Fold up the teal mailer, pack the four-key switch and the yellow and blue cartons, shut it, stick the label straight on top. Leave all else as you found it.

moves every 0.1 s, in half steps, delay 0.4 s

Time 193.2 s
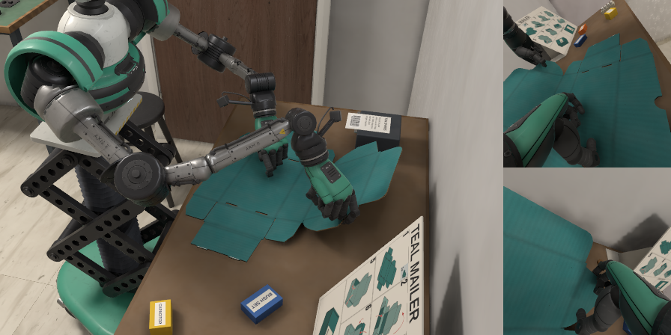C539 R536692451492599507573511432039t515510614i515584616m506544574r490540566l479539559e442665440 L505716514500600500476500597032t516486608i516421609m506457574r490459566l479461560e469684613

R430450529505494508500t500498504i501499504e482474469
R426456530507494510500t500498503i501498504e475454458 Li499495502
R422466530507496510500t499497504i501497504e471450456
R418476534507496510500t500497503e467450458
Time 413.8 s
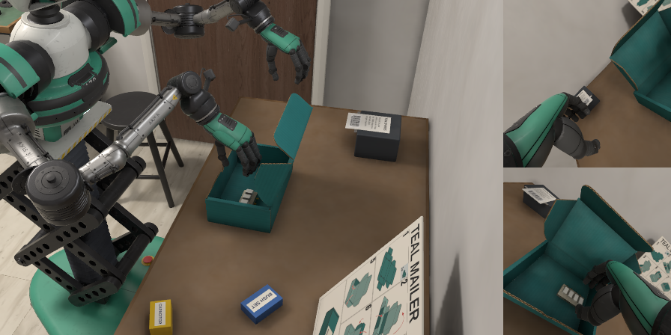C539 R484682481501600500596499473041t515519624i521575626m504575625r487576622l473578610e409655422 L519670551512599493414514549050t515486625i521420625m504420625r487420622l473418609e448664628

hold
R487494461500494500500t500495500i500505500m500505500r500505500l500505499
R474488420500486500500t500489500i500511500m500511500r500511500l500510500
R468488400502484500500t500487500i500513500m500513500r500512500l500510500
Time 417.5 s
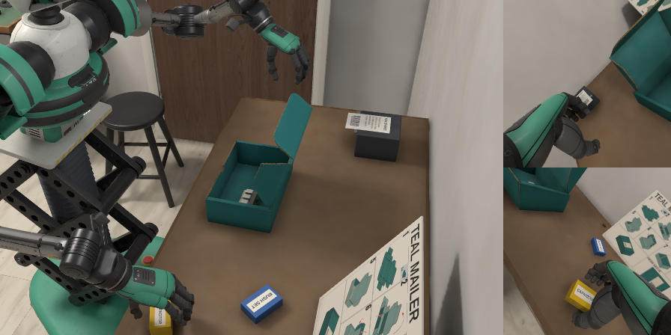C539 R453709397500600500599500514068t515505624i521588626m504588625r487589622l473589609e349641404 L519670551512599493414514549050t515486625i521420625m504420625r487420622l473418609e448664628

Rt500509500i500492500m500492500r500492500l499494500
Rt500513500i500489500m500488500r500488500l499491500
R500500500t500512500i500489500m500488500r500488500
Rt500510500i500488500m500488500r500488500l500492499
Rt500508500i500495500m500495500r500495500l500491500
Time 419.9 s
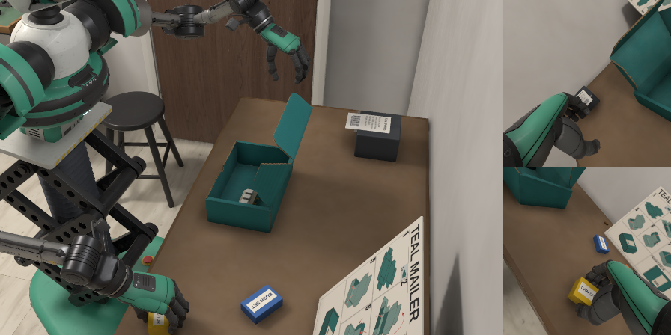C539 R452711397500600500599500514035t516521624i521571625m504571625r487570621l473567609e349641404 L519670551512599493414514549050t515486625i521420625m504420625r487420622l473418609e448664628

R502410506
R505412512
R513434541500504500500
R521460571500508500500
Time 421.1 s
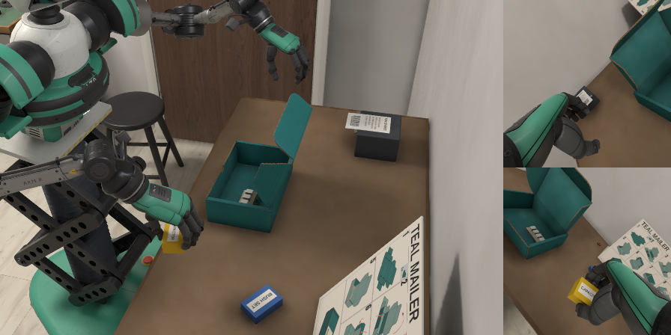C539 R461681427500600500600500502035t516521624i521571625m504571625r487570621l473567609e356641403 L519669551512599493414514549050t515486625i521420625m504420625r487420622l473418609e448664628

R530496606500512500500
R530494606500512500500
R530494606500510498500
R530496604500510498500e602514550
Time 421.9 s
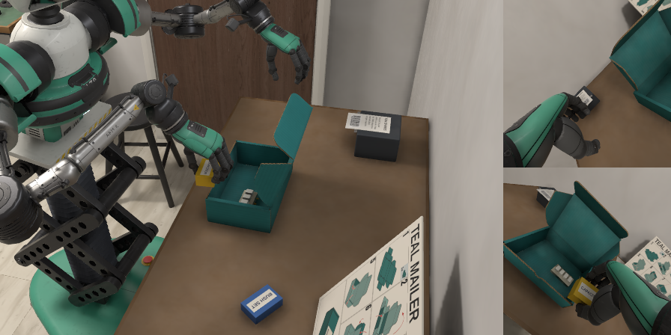C539 R474679473500600500599500485035t516521624i521571625m504571625r487570621l473567609e397655413 L519670551512599493414514549050t515486625i521420625m504420625r487420622l473418609e448664628

R540502581498510498500e566496575
R552514556500508500500
R570528521
R580534492
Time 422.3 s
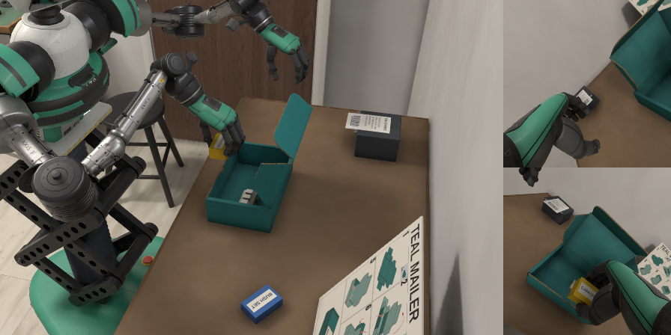C539 R481678495500600500597500477035t515521624i521571625m504571625r487571622l473567609e417655429 L519670551512599493414514549050t515486625i521420625m504420625r487420622l473418609e448664628

R553526484
R519510490
hold
R498498498500500498500
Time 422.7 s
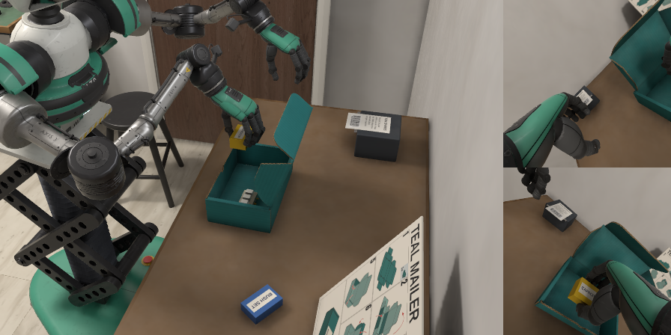C539 R495683501499600500596501473035t515521624i521571625m504571625r487571622l473567609e424655440 L519670551512599493414514549050t515486625i521420625m504420625r487420622l473418609e448664628

R500504498
R502532498
R504562498
R504576496e488526497
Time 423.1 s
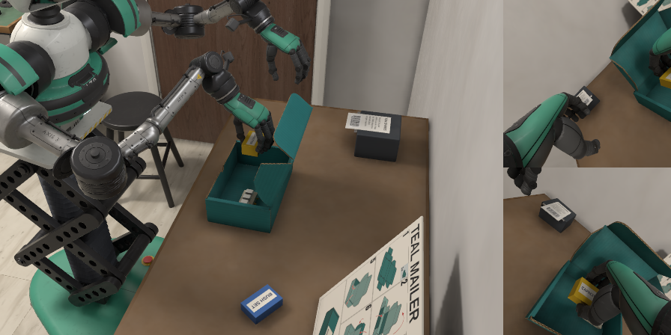C539 R498685500500600500596500473035t515521624i521571625m504571625r487571622l473567609e424656440 L519670551512599493414514549050t515486625i521420625m504420625r487420622l473418609e448664628

R504574496
R502566498
R502556498
R502544498
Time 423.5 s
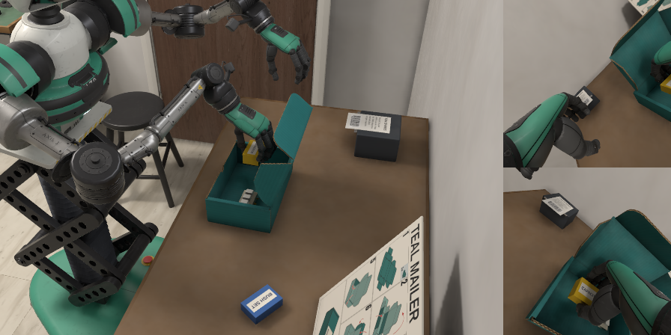C539 R499696500500600500596500473035t515521624i521571625m504571625r487571622l473567609e423660440 L519670551512599493414514549050t515486625i521420625m504420625r487420622l473418609e448664628

R500530500
R498514500
hold
hold
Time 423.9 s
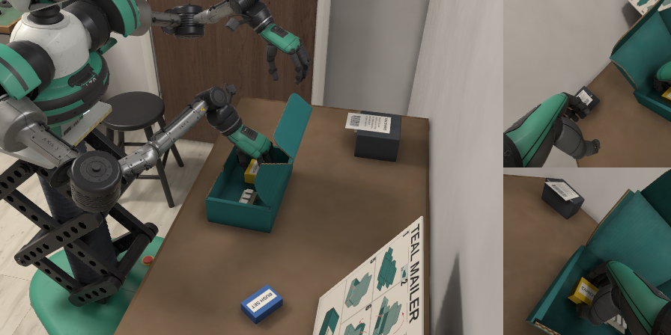C539 R499708499500600500596500473035t515521624i521571625m504571625r487571622l473567609e421665440 L519670551512599493414514549050t515486625i521420625m504420625r487420622l473418609e448664628

R500500500
Rt501512498i500493499m501496499
Rt500504500i500498500m500499500r500499500
Rt500499500i500501500m500501500r500501500l500501500
Rt500499500i500501500r500502500l500502500
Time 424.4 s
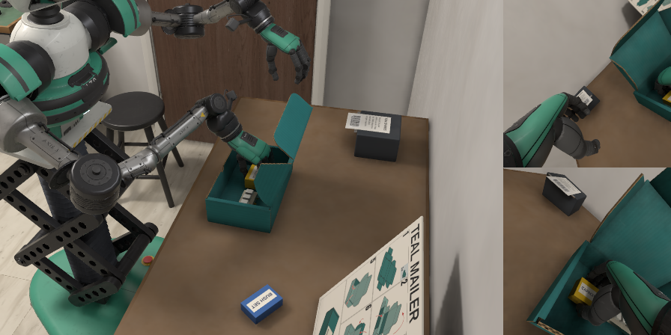C539 R499710499500600500596500473035t515521624i521571625m504571625r487571622l473567609e420666440 L519670551512599493414514549050t515486625i521420625m504420625r487420622l473418609e448664628

Rt500499500i500502500m500502500r500503500l500503500
Rt500498500i500502500m500503500r500503500l500503500
Rt500495500i500505500m500506500r500507500l500507500
Rt500496500l500511500
Rl500510500
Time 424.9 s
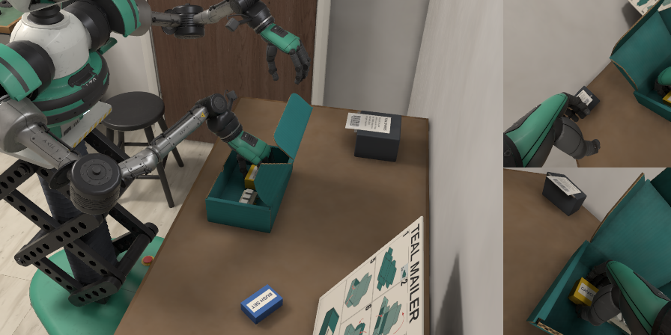C539 R499710499500600500596500473039t515519624i521573625m504572626r487572622l473568609e420666440 L519670551512599493414514549050t515486625i521420625m504420625r487420622l473418609e448664628

hold
Ri500501500
hold
hold
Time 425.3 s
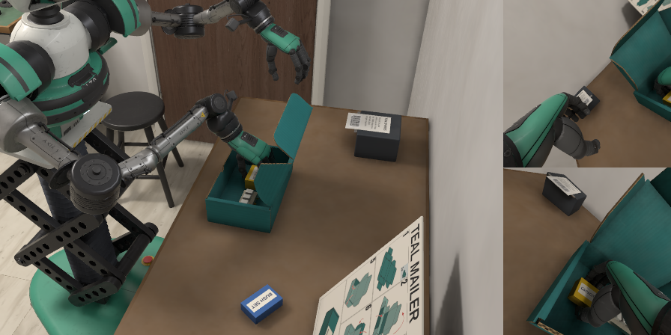C539 R499710499500600500596500473048t515515624i521578625m504578626r487579622l473578610e420666440 L519670551512599493414514549050t515486625i521420625m504420625r487420622l473418609e448664628

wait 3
R500494500
R500472500
R500446500
R498424500e512466493
R494414502e513460493
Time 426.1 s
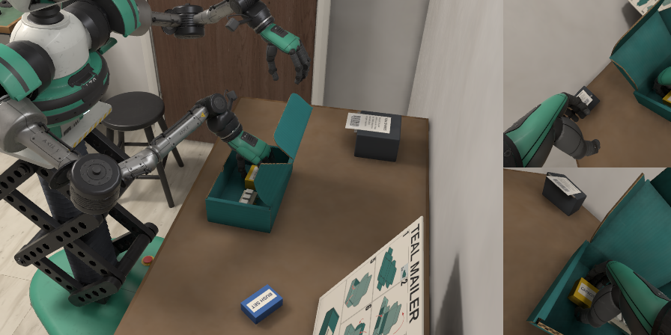C539 R499710499500600500596500473049t515515624i521579625m504579626r487580622l473581609e420666440 L519670551512599493414514549050t515486625i521420625m504420625r487420622l473418609e448664628

R482412505e512464493
R465418511e508472493
R443430514e501478490
R429446519
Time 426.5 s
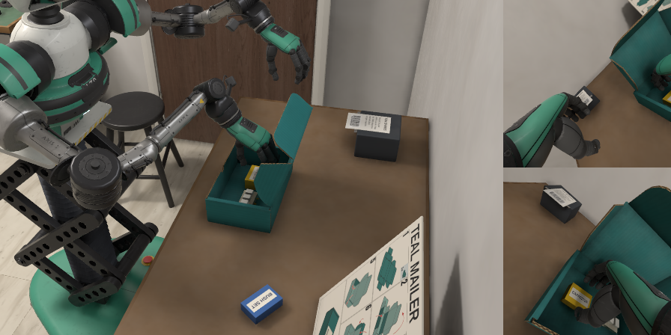C539 R499695499500600500596500473049t515515624i521579625m504579626r487580622l473581609e422660439 L519670551512599493414514549050t515486625i521420625m504420625r487420622l473418609e448664628

R449468514
hold
hold
hold
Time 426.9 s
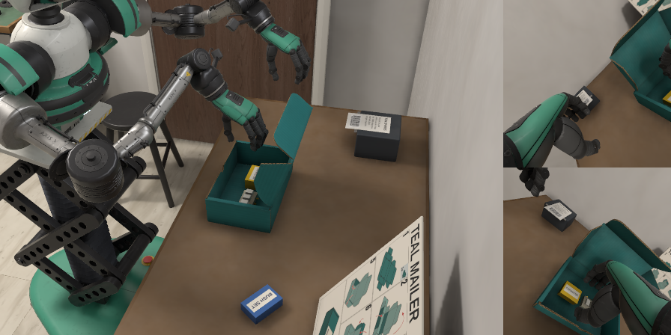C539 R488681503501600500596499473049t515515624i521579625m504579626r487580622l473581609e423655437 L519670551512599493414514549050t515486625i521420625m504420625r487420622l473418609e448664628

hold
hold
R487496457500506500500t500495500i500505500m500505500r500505500l500504500
R475492414500512500500t500489500i500511500m500511500r500511500l500507500
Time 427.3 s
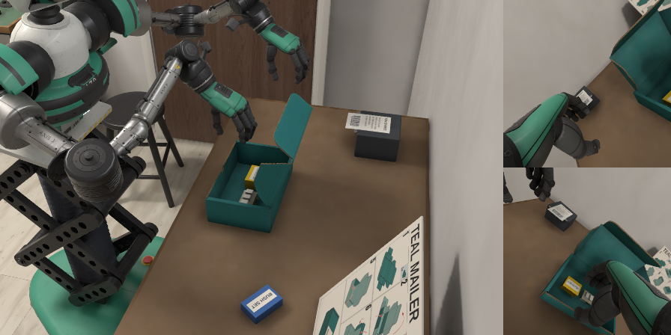C539 R485679503500600500596500473049t515515624i521579625m504579626r487580622l473581609e423655437 L520670551512599493414514549050t515486625i521420625m504420625r487420622l473418609e448664628

R470492392500514500500t500488500i500512500m500512500r500511500l500508499
R470490394500514500500e436494431
R470492396500514502500l500504499e431490435
R472490396500514502500l500504499e429490441
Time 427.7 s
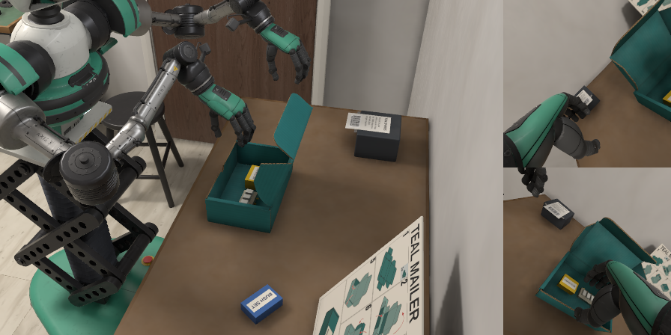C539 R483679494500600500595500469058t515510624i521583626m504583626r487584622l473586610e418655431 L520670552512599493414514549050t515486625i521420625m504420625r487420622l473418609e448664628

R476492396500514500500l500502499e428490447
R480494397500516500500l500501500e430488455
R494494400500516502500
R510498401498518502500
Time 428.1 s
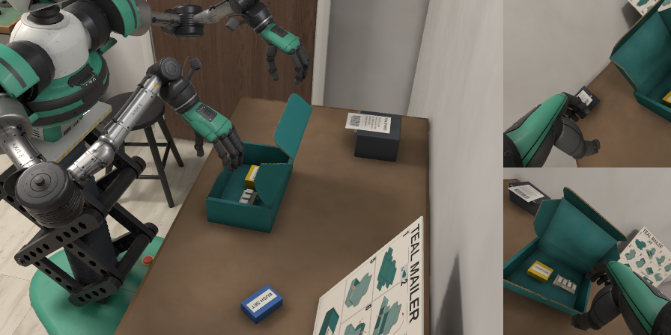C539 R476677472500600500591500460074t515502624i521591625m504591626r487591622l473592608e404654417 L519669551512599493414514549050t515486625i521420625m504420625r487420622l473418609e448664628

R529502406498518500500
R543504406500520500500
R553506410500520500500
R559504409498520500500
